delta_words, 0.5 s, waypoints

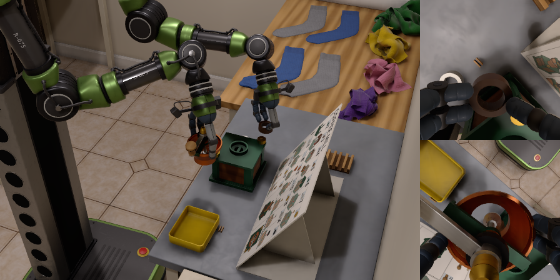R -28 922 1114, 0 100 0, -38 0 93, 86, tips 0 -52 145, 12 51 147, -12 50 147. L 151 996 1277, -1 100 0, 33 0 -94, 30, tips 0 24 130, 12 -24 131, -12 -23 131. Camera 1116, -1 64 77, 100 1 0

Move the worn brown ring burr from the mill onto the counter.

R up 1 tipaway 0 close 15t500538494i500467496m500467495 L right 52 down 95 away 24 ccw 14 close 15t500491496i500508497m500507497
